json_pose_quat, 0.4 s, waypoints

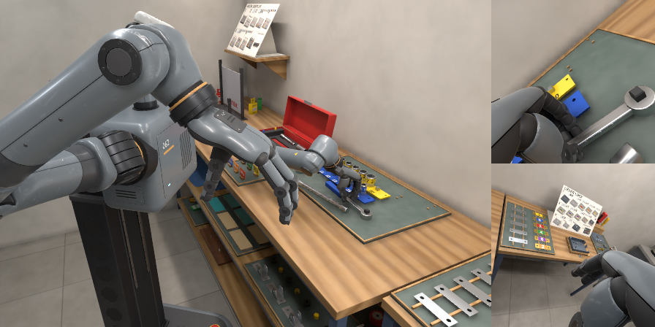R 423 -398 1198, 0 0 -100, 100 0 0, 96, tips 17 -13 122, 29 106 123, 6 107 125, -18 107 121. L 605 282 826, 0 -1 -100, -81 -58 1, 9, tips 15 -36 123, 25 -61 125, 6 -62 124, -13 -41 59. Base. Camera 530 -813 1453, -23 88 -42, 97 24 -2
{"right": {"position": [0.423, -0.398, 1.198], "rotation": [0.000, -0.708, -0.706, 0.002], "gripper": 0.096, "thumb": [0.017, -0.013, 0.122], "index": [0.029, 0.106, 0.123], "middle": [0.006, 0.107, 0.125], "ring": [-0.018, 0.107, 0.121]}, "left": {"position": [0.605, 0.282, 0.826], "rotation": [0.007, 0.890, -0.456, 0.001], "gripper": 0.009, "thumb": [0.015, -0.036, 0.123], "index": [0.025, -0.061, 0.125], "middle": [0.006, -0.062, 0.124], "ring": [-0.013, -0.041, 0.059]}, "base": [0.000, 0.000, 0.000]}

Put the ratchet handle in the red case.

{"right": {"rotation": [0.000, -0.707, -0.707, 0.000]}, "left": {"position": [0.590, 0.308, 0.888], "gripper": 0.000, "thumb": [0.025, -0.083, 0.091], "index": [0.023, -0.033, 0.111], "middle": [0.006, -0.036, 0.109], "ring": [-0.013, -0.042, 0.056]}, "base": [0.000, 0.000, -0.001]}
